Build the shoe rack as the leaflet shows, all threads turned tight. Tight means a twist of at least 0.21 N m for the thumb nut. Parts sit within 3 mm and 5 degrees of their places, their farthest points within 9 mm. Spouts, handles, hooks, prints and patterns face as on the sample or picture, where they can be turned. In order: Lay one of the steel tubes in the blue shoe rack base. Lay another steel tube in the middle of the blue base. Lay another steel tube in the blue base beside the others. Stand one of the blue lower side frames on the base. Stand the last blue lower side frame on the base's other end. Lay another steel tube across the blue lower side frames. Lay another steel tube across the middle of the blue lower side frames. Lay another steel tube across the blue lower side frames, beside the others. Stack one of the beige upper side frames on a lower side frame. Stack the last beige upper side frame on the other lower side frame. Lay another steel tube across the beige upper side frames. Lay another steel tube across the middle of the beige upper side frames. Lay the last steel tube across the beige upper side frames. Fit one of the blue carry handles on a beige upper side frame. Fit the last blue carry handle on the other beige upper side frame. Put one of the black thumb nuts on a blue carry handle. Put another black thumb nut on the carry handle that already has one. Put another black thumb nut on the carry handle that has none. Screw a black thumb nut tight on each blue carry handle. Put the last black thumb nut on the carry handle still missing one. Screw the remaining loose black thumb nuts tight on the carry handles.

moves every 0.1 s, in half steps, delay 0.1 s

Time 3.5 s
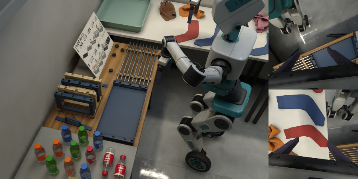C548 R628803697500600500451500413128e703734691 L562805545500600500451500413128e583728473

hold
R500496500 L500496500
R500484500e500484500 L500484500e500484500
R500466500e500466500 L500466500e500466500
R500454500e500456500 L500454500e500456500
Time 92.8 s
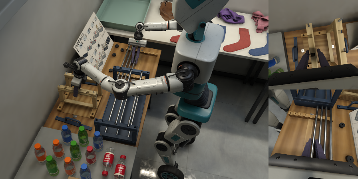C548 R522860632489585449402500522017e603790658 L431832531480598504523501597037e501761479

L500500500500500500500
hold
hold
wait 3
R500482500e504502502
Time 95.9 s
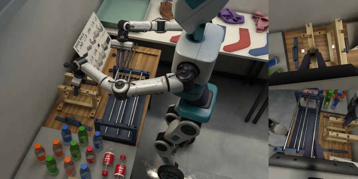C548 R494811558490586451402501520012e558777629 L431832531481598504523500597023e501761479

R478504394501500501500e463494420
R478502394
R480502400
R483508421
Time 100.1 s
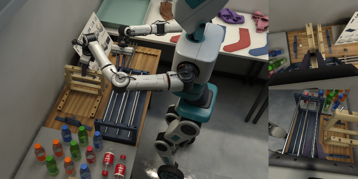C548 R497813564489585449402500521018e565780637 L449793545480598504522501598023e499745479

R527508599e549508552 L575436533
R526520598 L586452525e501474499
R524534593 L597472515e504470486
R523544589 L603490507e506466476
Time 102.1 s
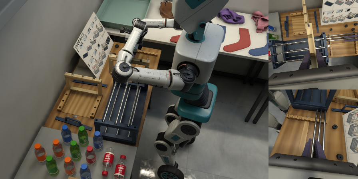C548 R516853634489585449403500522018e597787657 L509784552481598504519500598023e501730478

hold
hold
L505500517
L508500536
L512502559500502500500
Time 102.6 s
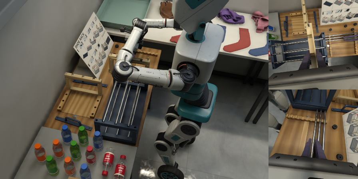C548 R515853634489585449403500522018e597787657 L510784556481598503519500598023e501730482

L517502576
L517502579
L513504569
L509510543
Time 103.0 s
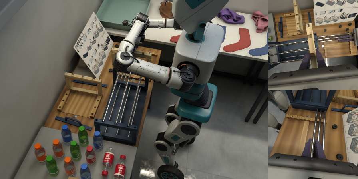C548 R515853634489585449403500522018e597787657 L513786573481598503520501598023e503729498

L506516522
L502512509
hold
hold
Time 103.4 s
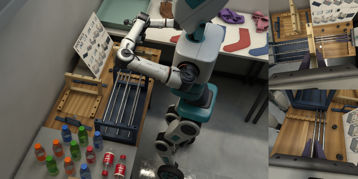C548 R515853634488585449403500522018e597787657 L514788575481598504520500598023e503730501

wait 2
L499502499
L499506499
L499510499
L499512499
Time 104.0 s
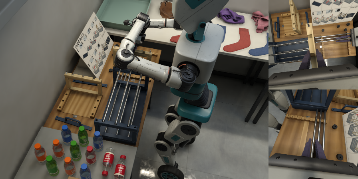C548 R515853634488585449403500522018e597787657 L514789574481598504520500598023e503731501

L500512500
L500512500
hold
hold
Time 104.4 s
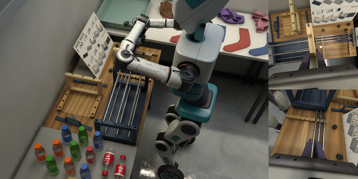C548 R515853634488585449403500522018e597787657 L514791574481598504520500598024e503732501

L500506500
hold
L500506500
L500512500
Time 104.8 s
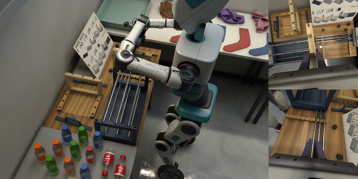C548 R516853634488585449403500522018e597787657 L514791574481598504520500598023e503732501

L499520499
L497526500
L497530500
L497532500
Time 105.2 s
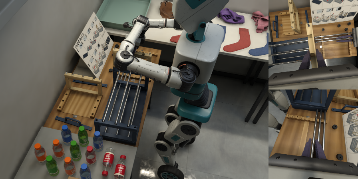C548 R516853634488585449403500522018e597787657 L514793574481598504520500598024e502733501

L497530500
L499524499
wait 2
L499518499
L499510499
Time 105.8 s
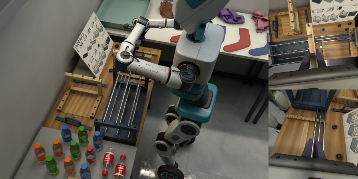C548 R516853634488585449403500522018e597787657 L514795575480598504520500598024e502734501

L499504499
L500496497
hold
hold
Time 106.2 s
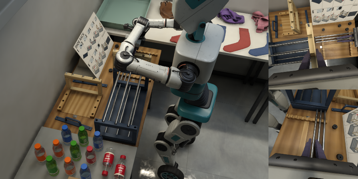C548 R515853634489585449403500522018e597787657 L513795574480598504520500598024e502733500

L500496500
hold
hold
L500498500
L500500500500500500513
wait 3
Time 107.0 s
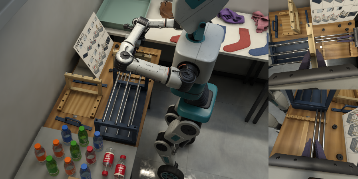C548 R515853634488585449403500522018e597787657 L513795574480598504520500598025e502733500

hold
L500502500
L500500500
L500484500
L500464500
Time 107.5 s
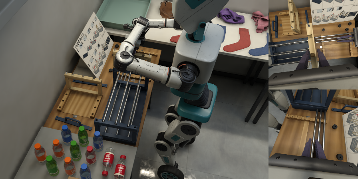C548 R515853634489585449403500522018e597787657 L513793574480598504520500598037e502733501

L493440498
L480426496
L445438487500502500500
L413460481
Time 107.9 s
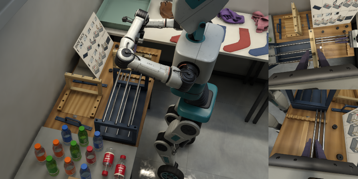C548 R516853634488585449403500522018e597787657 L505779573480598505521500598037e503727498

L396478477
L394492477
L396514477
L401534479
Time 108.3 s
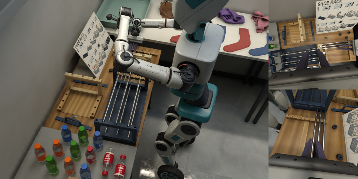C548 R515853634488585449403500522018e597787657 L485778568481598505521499598037e502728492

L406550482499502501500
L412562482
L413566481
L415568482501500501500
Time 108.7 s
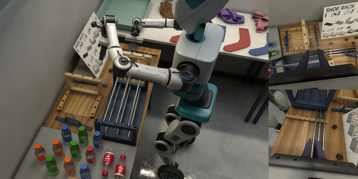C548 R515853634488585449403500522018e597787657 L465790564481598504522500598037e500736490

L415568482
L416566484
L417564485501502501500
L421562487
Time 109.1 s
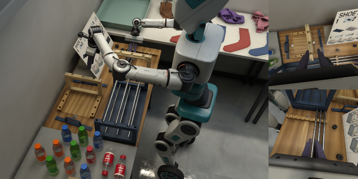C548 R515853634488585449403500522018e597787657 L446805560482598504522500598037e500743494

L443558490
L465552494
L483540499
L496528504
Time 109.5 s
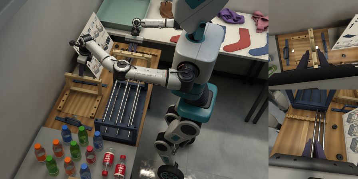C548 R515853634488585449403500522018e597787657 L437816558482598505522499597037e501749499

L500516503
hold
hold
hold
L501510499499500501500
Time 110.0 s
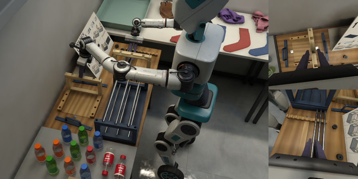C548 R515853634488585449403500522018e597787657 L437818558481598505522500597037e501750499

R500502500 L501522499
R499510499 L500532500
R497518497 L499534499
R497522497 L500536500
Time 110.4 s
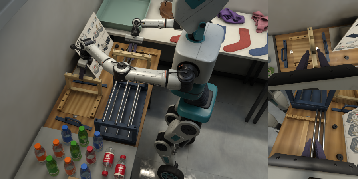C548 R515854634489585449403500522018e597788657 L438823558481598504522500597037e501753500

R500524500 L500536500
R500522500 L500534500
R500520500 L500526500
R500512500 L500514500
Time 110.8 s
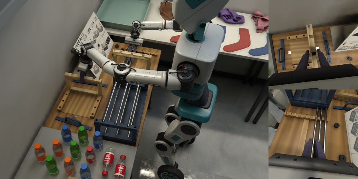C548 R515860634489585449403500522018e596789655 L438831558481598504522500597037e502756501

hold
hold
R500500500500500500482 L500500500500500500463
hold
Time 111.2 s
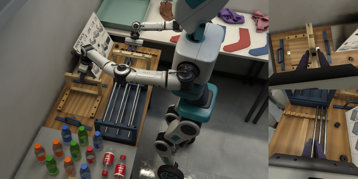C548 R515860633488585449403500522018e596790655 L438832558480598504522500597037e502757501

hold
hold
hold
hold
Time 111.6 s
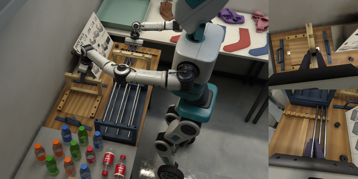C548 R515860633489585449402500522012e596790655 L437832558481598504522500597023e502757501

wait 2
L500484500
L500468500
L502450496
L505438485
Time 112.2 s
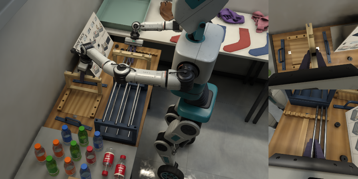C548 R515860634489585449402500522012e596790655 L438824557480598504522500597023e501754499

L511426464
L519422446500498500500
L521420436
L522418435
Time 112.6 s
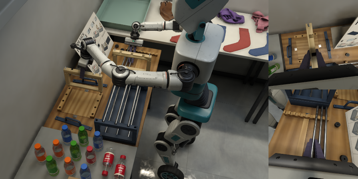C548 R515860633489585449402500522012e596790655 L441807545480598504522501598023e499746484

L522416435
L522418435
L526422434
L532426431
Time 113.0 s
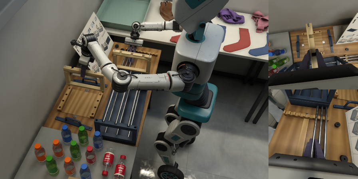C548 R515860633489585449403500522012e596790655 L446792533480598504522501598023e501738469

L542440427500498500500e523474426
L554456425e532480415
L568474426
L576490426500500497500
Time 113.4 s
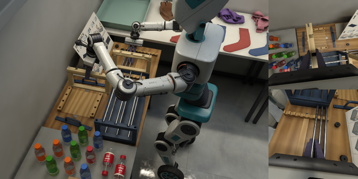C548 R515860633489585449402500522012e596790655 L460782515479598504521500598023e508734451

L579500429
L582504430
L582508430
L580508431500498497500
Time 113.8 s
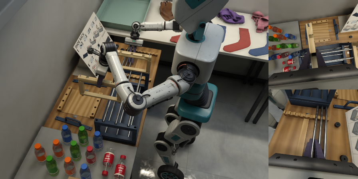C548 R515860633489585449402500522012e596790655 L475782501479598504521500598023e519738433

L579506435
L574506439
L561506448499500499500
L545504460
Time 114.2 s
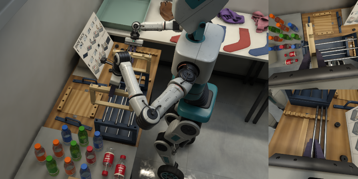C548 R515860633488585449402500522012e596790655 L492784487479598504520500598023e533742420

L533502474
L524500482
L513500491
hold
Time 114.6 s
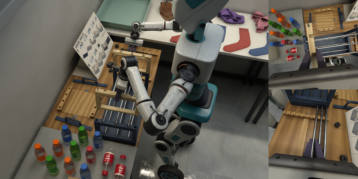C548 R515860633489585449403500522012e596790655 L496784484480598504520500598023e538743416

hold
L498500489
L494500473
L490500458
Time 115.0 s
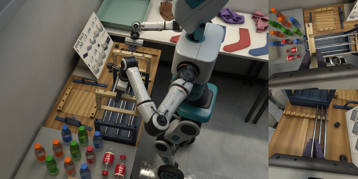C548 R515860634489585449403500522012e596790655 L495785481480598504520500598023e541744415

L487502450500498500500
L489502448
L493504456
L494510473499500499500
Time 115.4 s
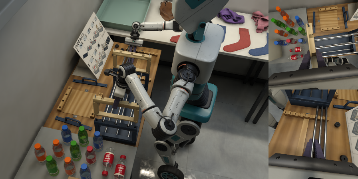C548 R515860633488585449403500522012e596790655 L493785470480598504519500598023e548746411

L496516487
hold
hold
hold
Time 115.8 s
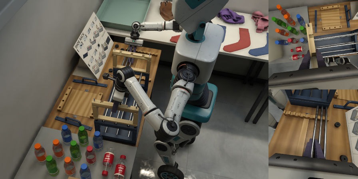C548 R515860634489585449403500522012e596790655 L492788469481598504519500598023e550746411

L501504501501500501500
L501508501
L501510501
L500512500
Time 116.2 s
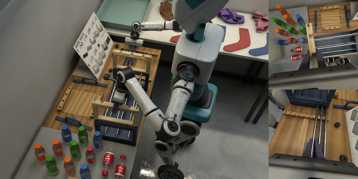C548 R515860633489585449403500522012e596790655 L493789469480598504519500598023e551746411

L500512500
L500514500
L501510499
hold
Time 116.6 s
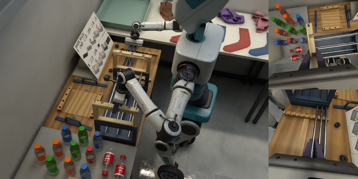C548 R515860634489585449402500522012e596790655 L493791469480598504519500598024e552747410

hold
L500516500
L500524500
L500526500
R500500500500502500500 L499530501
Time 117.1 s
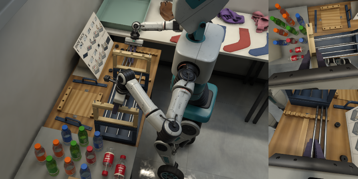C548 R515860634489585449402500522012e596790655 L493792469480598504519500598024e552747410

L499530501
L497530500
L499524499
hold
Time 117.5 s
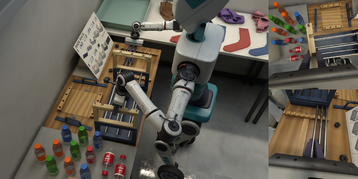C548 R515860634488585449402499522012e596790655 L493794469480598504519500598024e552747410

hold
L499518499
L500510500
L500504500
